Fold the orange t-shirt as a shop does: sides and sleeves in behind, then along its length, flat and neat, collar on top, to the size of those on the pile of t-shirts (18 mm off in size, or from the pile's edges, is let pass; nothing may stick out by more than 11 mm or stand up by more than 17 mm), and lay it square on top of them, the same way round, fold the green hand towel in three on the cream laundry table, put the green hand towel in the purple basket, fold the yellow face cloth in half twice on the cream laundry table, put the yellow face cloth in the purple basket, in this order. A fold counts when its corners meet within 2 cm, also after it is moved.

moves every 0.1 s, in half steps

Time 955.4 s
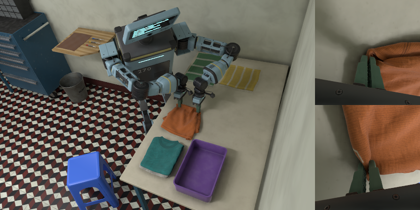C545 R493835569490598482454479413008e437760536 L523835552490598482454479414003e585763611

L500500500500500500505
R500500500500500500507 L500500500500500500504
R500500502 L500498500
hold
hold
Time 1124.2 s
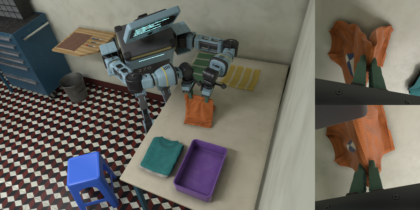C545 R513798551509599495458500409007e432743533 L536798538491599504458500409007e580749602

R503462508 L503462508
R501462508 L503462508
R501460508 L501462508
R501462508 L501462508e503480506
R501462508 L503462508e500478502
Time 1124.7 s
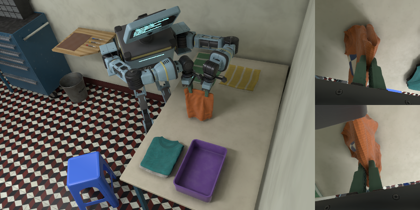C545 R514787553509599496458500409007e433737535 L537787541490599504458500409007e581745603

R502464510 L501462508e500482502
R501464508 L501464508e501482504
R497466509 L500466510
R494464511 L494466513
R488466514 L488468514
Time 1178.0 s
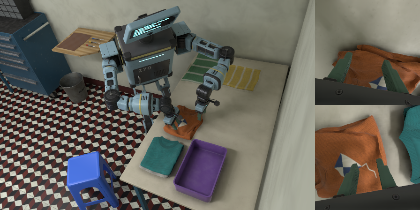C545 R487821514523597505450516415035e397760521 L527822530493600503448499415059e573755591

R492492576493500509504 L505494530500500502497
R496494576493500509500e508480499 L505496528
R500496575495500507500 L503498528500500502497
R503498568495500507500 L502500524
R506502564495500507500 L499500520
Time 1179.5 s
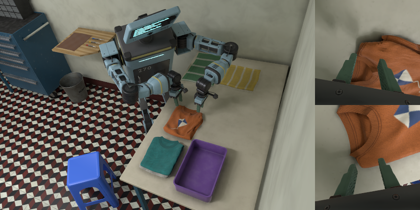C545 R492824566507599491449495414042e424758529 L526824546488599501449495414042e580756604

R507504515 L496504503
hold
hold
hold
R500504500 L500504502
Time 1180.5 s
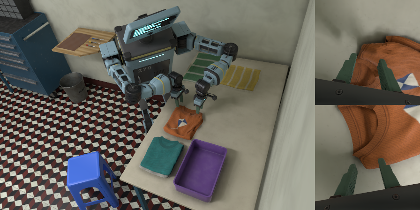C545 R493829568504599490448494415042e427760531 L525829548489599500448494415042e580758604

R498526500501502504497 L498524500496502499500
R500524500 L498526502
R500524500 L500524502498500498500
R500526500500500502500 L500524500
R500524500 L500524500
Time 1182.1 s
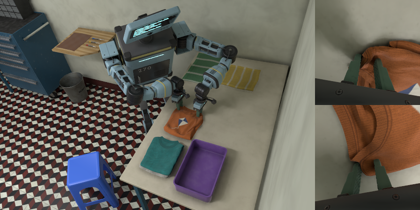C545 R493839568501599488448491415026e428765533 L524838547489599495448490415025e580763604

R500506498498500502495 L500506500500500502495
hold
R498506498498500500495 L500506500500500500495
R497506496 L500506500498500500500
R497506496498500502495 L502506500498500500496
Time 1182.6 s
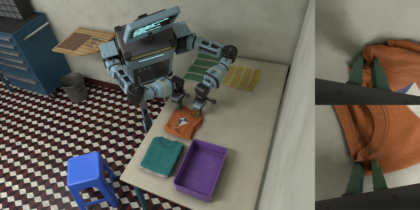C545 R493839567500599486448489415017e429765533 L524838547488599493448488416016e580763605

hold
L502506500500500500500
R498506498500500500494 L500506500500500500494
R498506498500500500494 L500506500500500500494
R500506498
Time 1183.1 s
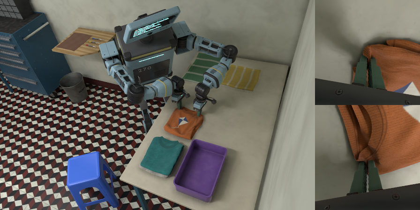C545 R492838567499599485448487415006e430765533 L524838546487599492448486416005e580763605

hold
hold
R498506498500502500490
hold
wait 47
R500500498 L502500500
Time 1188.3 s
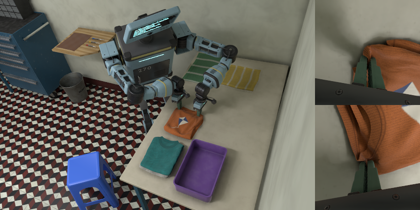C545 R492838567499599485447487416003e430765533 L524838546487599492448487416005e580763605

R500494498500500502500 L502494500
R498486498 L500486500
R498478500 L500476498500500502495
R498474498498500500500 L499472496
R497472496 L497472496498500500500
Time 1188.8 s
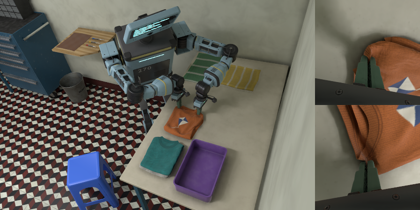C545 R492834566499599485447486416003e430762533 L524834546487599492448486416003e581761606

R497472494498500502500 L497472496e502482500
R497470492 L497470492498500500500e502480498
R496470490498498502500 L496472488498500502500
R496474488 L494474489498500502500
R496476487498500500500 L496474487
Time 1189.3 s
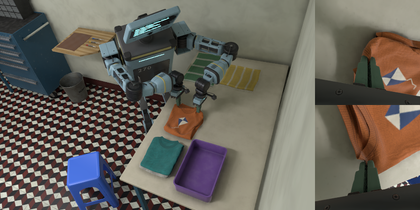C545 R491826564497599483448484416003e429757531 L523826544486598490448484416003e581757605

R496478488 L496478488498500500500
R496482490498500502500 L496484490
R497488492 L497488492498500502500
R499494496498500500500 L499494494
hold
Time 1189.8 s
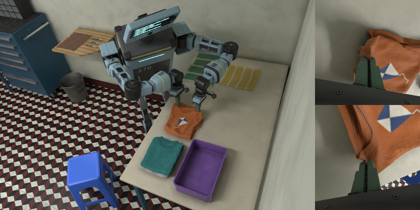C545 R490822562497598482448483416003e427754531 L522822541485598489448482416003e581756604

L500500500
hold
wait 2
Re496520499
Re492536499
Re492540501
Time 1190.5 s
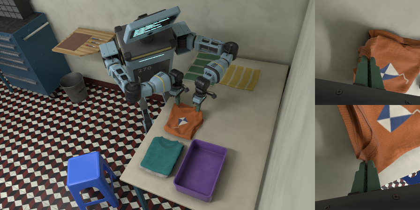C545 R490822562497598482448483416003e427758531 L522822541485598489448482416003e581756604

R502500498 L502498498
R506500497 L506500497
R512498498498500502500 L509498494498500500500
R516498499496500503500e520486509 L513498494496500503500
R514500500494500503500 L513500496494500503500
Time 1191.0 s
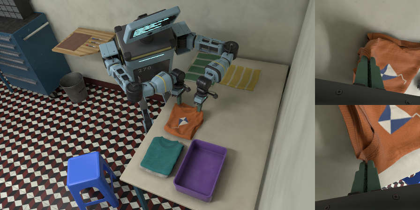C545 R493821561495598480448480417003e429759532 L524821540484598487449480417003e581756605

R512502502494500503500 L510502498494500503500
R511506504494500503500 L508508501494500503500
R509512505496500503500 L507512503494500503500
R507518507496500503500 L507518507494500503500
R505522507494500503500 L508522509496500503500
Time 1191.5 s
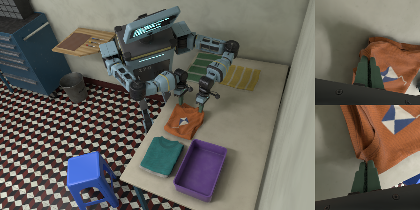C545 R495825563493597475449475418003e434759535 L526825541481597482449475418003e583758610

R505522507494500503500 L508522509494500503500
R505520507494500503500 L505520507494500503500
R503520508494500503500 L503520508495500505500
R503518506495500505500 L503518506495500505500
R503518506495498505500 L503518506494500503500
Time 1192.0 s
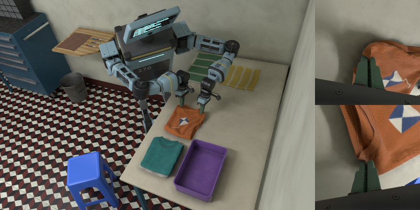C545 R497830564489595470450469419003e438761539 L528830543478595478450469419003e585760615

R503516506494500503500 L503516504494500503500
R501514504496500503500 L501514504494500503500
R500510502496500503500 L500510502496500503500
R500506500 L500506500
hold
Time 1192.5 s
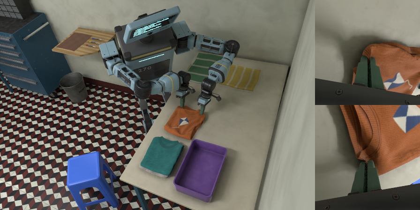C545 R497833565488594467450466420003e441763541 L528833544476594475450466420003e585762617

hold
hold
Re496512501
Re492526501
Re490534502
Re490532502 L500500500
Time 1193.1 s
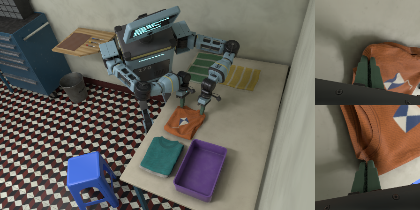C545 R497833565488594468450466420003e439767541 L528833544476594475450466420003e585762617

R500496500 L500494500
R500490498 L498488498
R501484496502498498500 L498484498502500500500e499488492
R501482494 L495482497e498486488
R501480492502500498500 L495480495504502499500
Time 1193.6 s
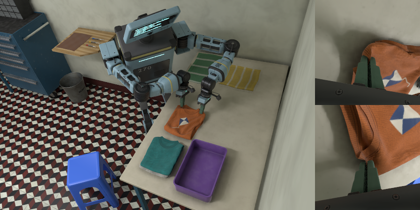C545 R497830564489594468451467420003e438768540 L527830543476594476450467420003e585760616

R502478489502500498500 L493480495
R504476489501500496500 L493478493504500499500
R504480487 L493478493504500499500
R504480485502500498500 L492478491
R505478481502500498500 L490478489502500502500
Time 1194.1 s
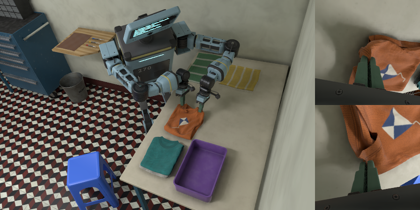C545 R498824561492595470449470419003e436765538 L525824541477595479450470419003e584758613

R507478479502498498500 L488478490504500501500
R507480481502498498500 L488480490504502499500
R506486485502500498500 L493486493
R507492491 L495494495502500500500
R506502497 L500502500500500500500
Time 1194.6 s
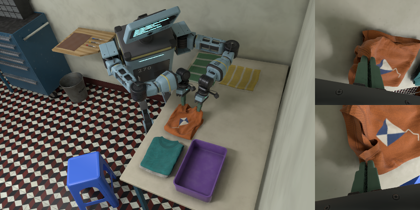C545 R500820556494596471449472418003e434762536 L523820539477596482449472418003e583756609

R507510503498500500500 L503510506498500502500
R508518509496500501500 L506518513496500503500
R508524513 L509524515
R508526513498500502500 L509526515498500500500
R506526511498500502500 L506526511498500502500
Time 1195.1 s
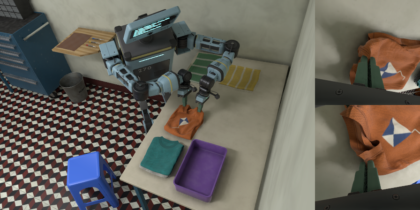C545 R502825559493595469449470419003e437764539 L525824542476595480450470419003e584759613

R506524509496498501500 L506524509496500503500
R503522508 L506522509
R503522508498500502500 L503522508498500500500
R503524506498500502500 L503522506496500503500
R503522504498500502500 L503522504
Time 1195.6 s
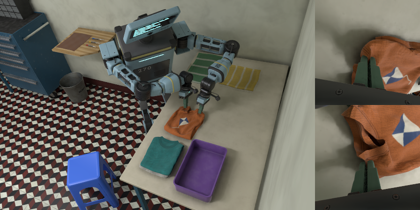C545 R503831561492594467450467420003e440767542 L526831544474594478450467420003e585761616

R503518504498500500500e504516510 L503520504
R502514502498500500500e501520508 L502514502498500500500
R500510500e499518506 L500510502
R500506500e499512504
hold
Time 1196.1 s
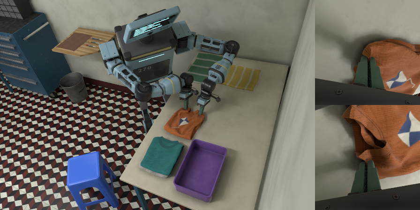C545 R503834561491594466450466420003e440771544 L526834545473594477450466420003e585763617

hold
hold
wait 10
R498494500 L500496498
R496488499 L499488496
R493482495 L499482494502500500500
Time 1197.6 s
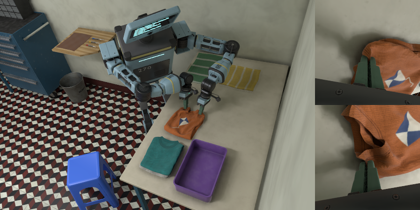C545 R503833561491594466450466420003e440771543 L526833545473594477450466420003e585762617

R491478495502500500500 L499478492
R489472494 L498474490502500500500
R489470492502500498500 L496470488502500498500e497482484
R489470492504500497500 L494470489504500497500
R488472490 L494472489
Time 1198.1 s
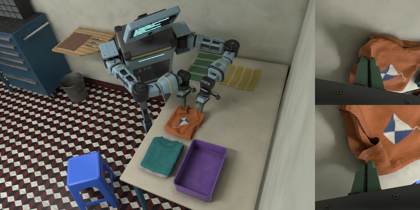C545 R499825559493595468450469419003e436767539 L525825542475595479450469419003e584759613

R488472488504500499500e485474482 L493472485504500497500
R488474488504500497500e484464478 L493472485504500497500
R488474486504500497500e483470481 L493474483504500497500
R486474486504500497500 L491474483504500497500
R488474486506500497500 L489474482504500497500
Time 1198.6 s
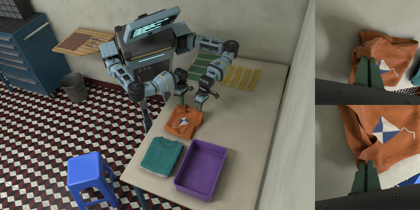C545 R496818555495596472449473418003e431760534 L523818537477596483449473418003e582756608

R485476484 L491476481506500497500
R487476482504500497500 L491476479
R485476482504500497500 L489476480504500497500
R485476482504500497500 L489478482504500497500
R485478482504500497500 L489478480504500497500
